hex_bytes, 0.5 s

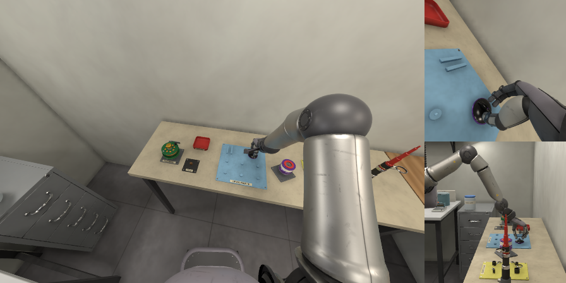R 213 578 435, 0 100 0, 7 0 100, 20, tips 12 23 104, 20 55 105, 5 56 105, -8 34 56. Base. Camera 621, 0 75 66, 100 0 0

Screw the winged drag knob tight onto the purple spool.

8017FF830800800800FFF80187880480378D802800773804800800800800800800
